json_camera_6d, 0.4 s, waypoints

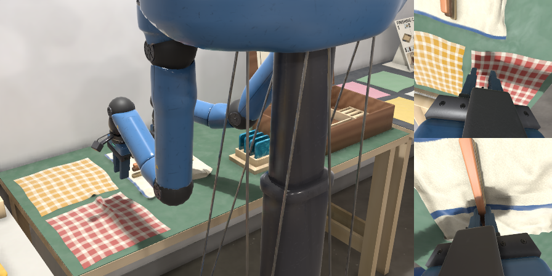R -156 71 1832, 1 90 43, -58 -35 73, 13. L -268 104 1586, -9 83 54, 57 49 -66, 30. Base. Camera 1678, -1 -91 -42
{"right": {"position": [-0.156, 0.071, 1.832], "rotation": [-0.813, 0.257, -0.523, -0.582, -0.349, 0.734], "gripper": 0.013}, "left": {"position": [-0.268, 0.104, 1.586], "rotation": [0.813, -0.252, 0.524, 0.574, 0.490, -0.656], "gripper": 0.030}, "base": [0.000, 0.000, 0.000]}

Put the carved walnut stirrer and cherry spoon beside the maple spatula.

{"right": {"position": [-0.156, 0.077, 1.834], "rotation": [-0.813, 0.257, -0.523, -0.583, -0.349, 0.734], "gripper": 0.000}, "left": {"position": [-0.268, 0.104, 1.586], "rotation": [0.813, -0.252, 0.524, 0.574, 0.490, -0.656], "gripper": 0.030}, "base": [0.000, 0.000, 0.000]}
